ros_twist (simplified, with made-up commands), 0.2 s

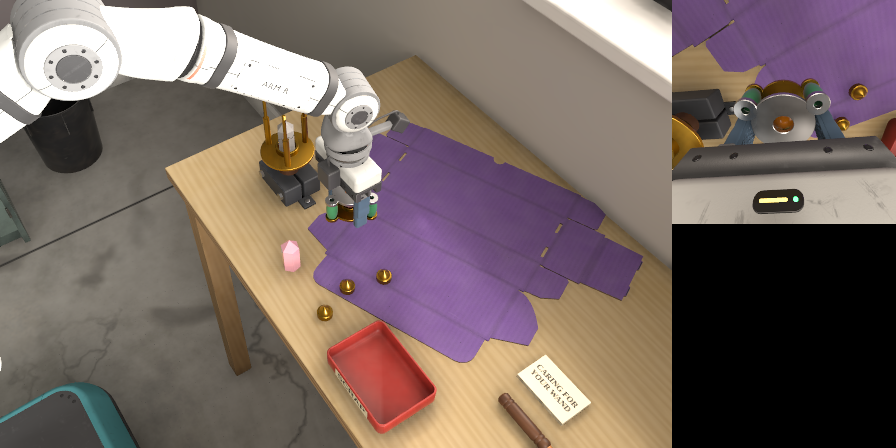R 719 -148 68, 0 0 -100, -2 -100 0, 61. Camera 292 -730 926, 36 51 -78, 82 -58 -1

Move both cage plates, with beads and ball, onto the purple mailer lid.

twist: {linear: {x: -0.002, y: -0.009, z: -0.127}, angular: {x: -0.01, y: 0.00, z: -0.60}}
gripper: {position: 0.052}
